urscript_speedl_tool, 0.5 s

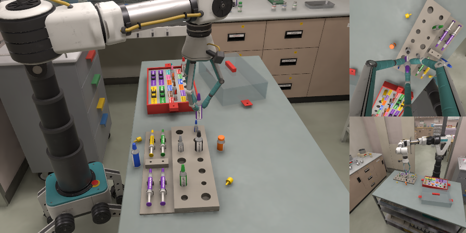R 49 451 707, 0 100 0, -100 0 -2, 13, tips 0 -14 198, 10 6 199, -11 6 199. Base. Camera 629, -2 57 82, 100 4 0

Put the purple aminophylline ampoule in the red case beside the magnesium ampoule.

speedl(in_tool([-0.237, 0.011, 0.000, -0.01, 0.00, 0.05]), a=5)
rq_move(255)
set_thumb([0.000, 0.000, 0.000])
set_index([0.000, 0.000, 0.000])
set_middle([0.000, 0.000, 0.000])
set_base([0.000, 0.000, 0.000])
